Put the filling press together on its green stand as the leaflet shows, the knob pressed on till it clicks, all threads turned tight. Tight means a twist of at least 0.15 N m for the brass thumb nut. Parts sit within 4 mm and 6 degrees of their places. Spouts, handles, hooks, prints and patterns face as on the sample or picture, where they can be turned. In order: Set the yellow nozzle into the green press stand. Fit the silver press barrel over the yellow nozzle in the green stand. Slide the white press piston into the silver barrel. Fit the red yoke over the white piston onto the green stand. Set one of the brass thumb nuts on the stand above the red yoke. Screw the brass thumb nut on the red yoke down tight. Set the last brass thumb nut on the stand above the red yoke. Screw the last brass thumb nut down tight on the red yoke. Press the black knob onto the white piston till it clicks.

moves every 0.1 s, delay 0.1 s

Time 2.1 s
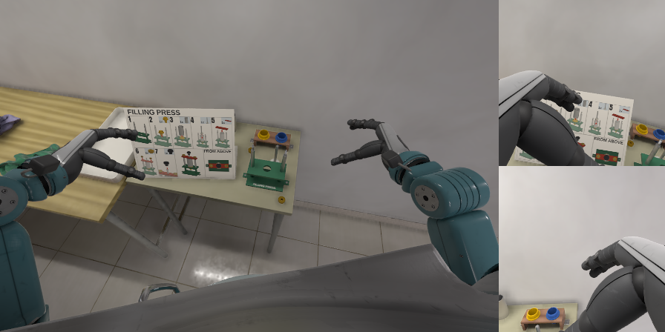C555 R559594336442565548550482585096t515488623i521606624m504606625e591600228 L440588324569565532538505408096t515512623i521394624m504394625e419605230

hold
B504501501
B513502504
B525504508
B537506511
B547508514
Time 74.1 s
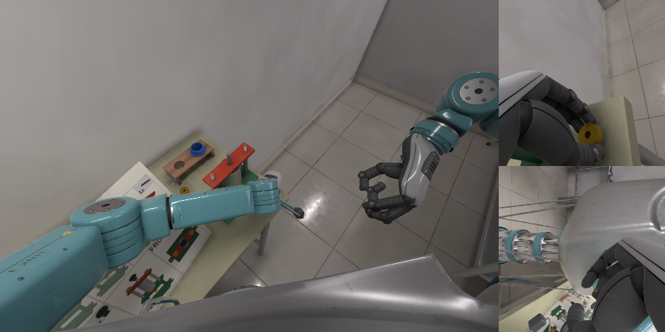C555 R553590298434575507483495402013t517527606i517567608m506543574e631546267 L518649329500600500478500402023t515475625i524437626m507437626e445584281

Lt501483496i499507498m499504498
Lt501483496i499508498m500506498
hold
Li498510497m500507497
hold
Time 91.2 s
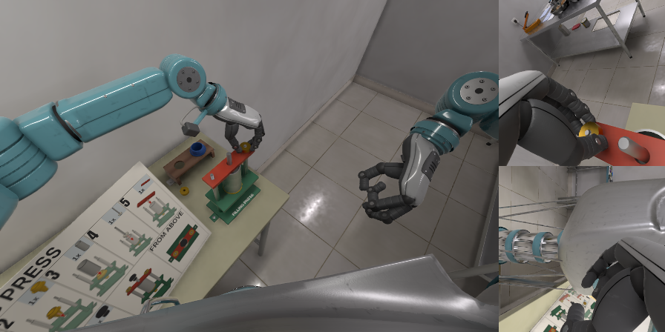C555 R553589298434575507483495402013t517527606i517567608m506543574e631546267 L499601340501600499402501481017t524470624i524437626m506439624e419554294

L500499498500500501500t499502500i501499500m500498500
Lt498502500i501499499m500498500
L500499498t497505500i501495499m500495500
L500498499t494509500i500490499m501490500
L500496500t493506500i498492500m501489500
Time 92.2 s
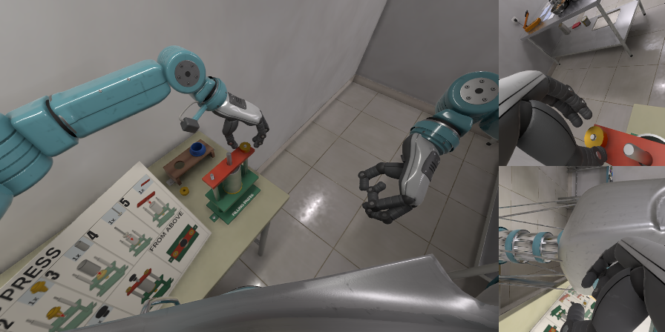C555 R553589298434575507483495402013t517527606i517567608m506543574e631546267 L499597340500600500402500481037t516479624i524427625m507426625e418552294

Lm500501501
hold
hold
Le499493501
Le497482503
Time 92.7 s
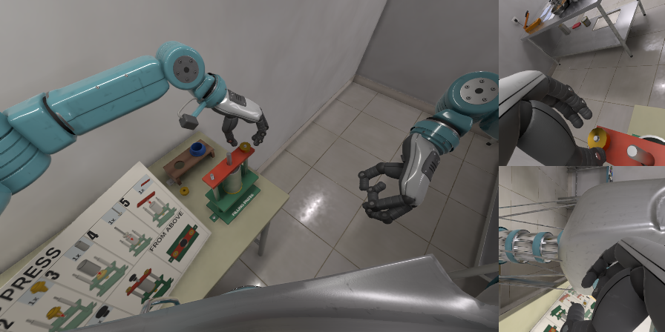C555 R553589298434575507483495402013t517527606i517567608m506543574e631546267 L499596340500600500402500481037t515479624i524427625m507427626e418551294

Le497474504
Le498471504
L500499500e501471504
Le502472503
Le505472503
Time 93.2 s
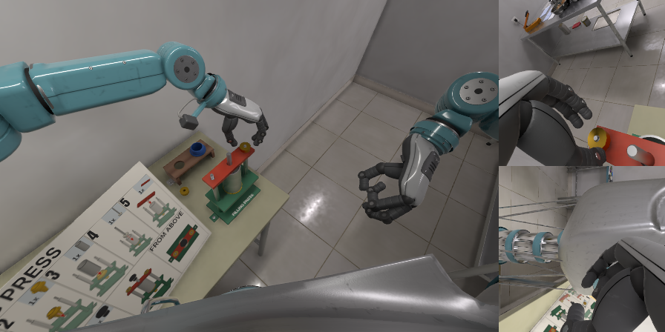C555 R553590298434575507483495402013t517527606i517567608m506543574e631546267 L499596340500600500402500481037t515479624i524427625m507428626e417539296

Le505477502
hold
hold
hold
L496493501500501500500t500503501i500497500m500496500
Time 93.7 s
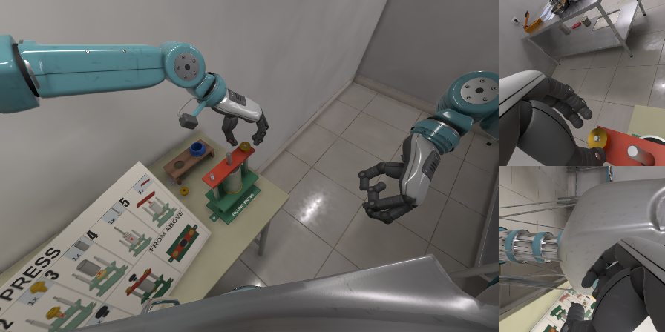C555 R553589298434575507483495402013t517527606i517567608m506543574e632546267 L499595340500600500402500481037t515479624i524427625m507428626e419530297

L490487502500503500500t500504501
L476489504500506500500e486500495
L463497504500509500500e479507492
L454507501499512500500e476512490
L451515498499514500500
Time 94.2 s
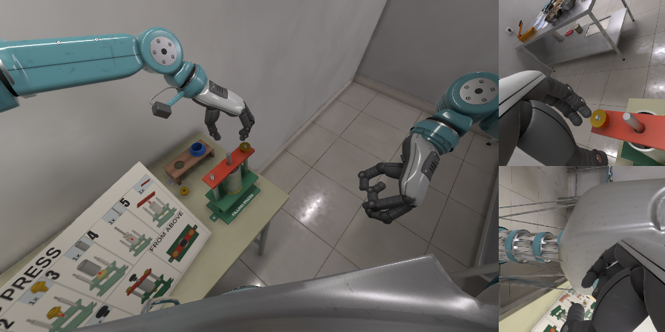C555 R553590298434575507483495402013t517527606i517567608m506543574e631546267 L488592341500600500400500491044t515483625i524424625m507424626e413531295

L451520496500513500500
L453524494500512500500
L457529493500509500500
L461534494500506500500e485516489
L465539496500501501500
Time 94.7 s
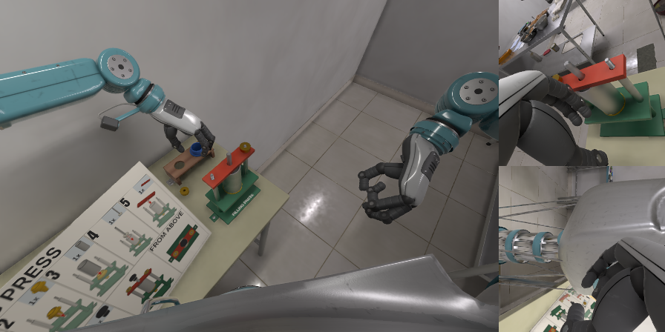C555 R553590298434575507483495402013t517527606i517567608m506543574e631546267 L464605339501600500401501511044t515483625i524424625m507424626e402541288

L470542497500497501500
L476546497500492500500
L482548497500489500500
L489547497500488501500e499521492
L494543497500489501500e502518495
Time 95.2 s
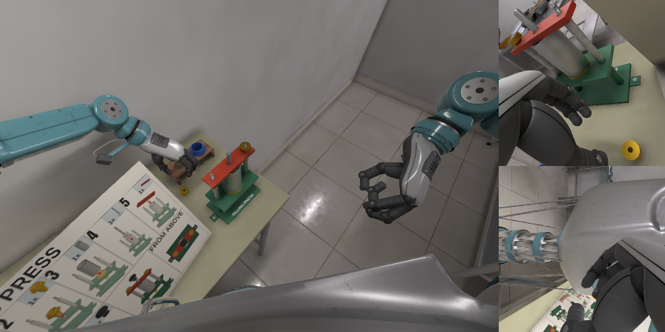C555 R553589298434575507483495402013t517527606i517567608m506543574e632546267 L450627337501600499400501500044t515483625i524424625m507424626e397552283

L498533497500493500500e503515496
L500523497500496500500
L501510498
L500503499
hold
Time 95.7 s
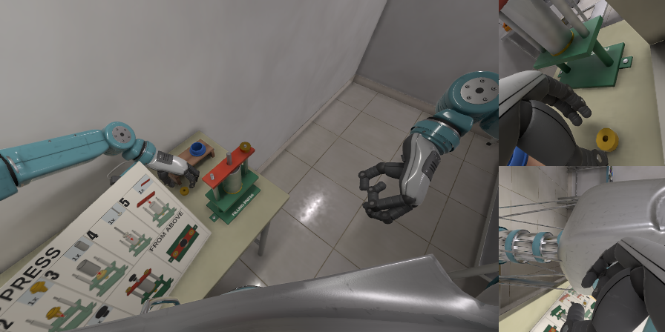C555 R553589298434575507483495402013t517527606i517567608m506543574e632546267 L450640335500600499400500491044t515483625i524424625m507424626e398559281

hold
L500509498
L500517496
L501521496
L501518498
L501511499
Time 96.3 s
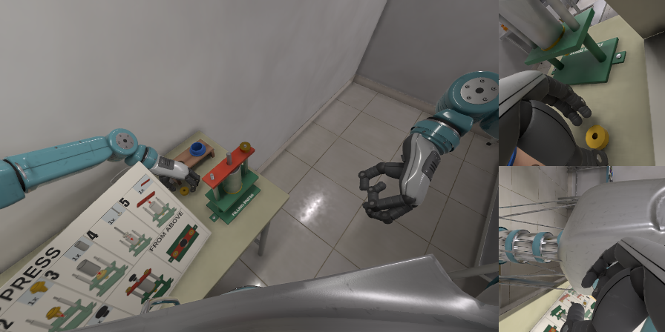C555 R553589298434575507483495402013t517527606i517567608m506543574e632546267 L450646334500600499400500491044t515483625i524424625m507424626e399562280

hold
L500500500
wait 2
Lt500493500i500505500m500506500
hold
Lt500493500i500505500m500506500
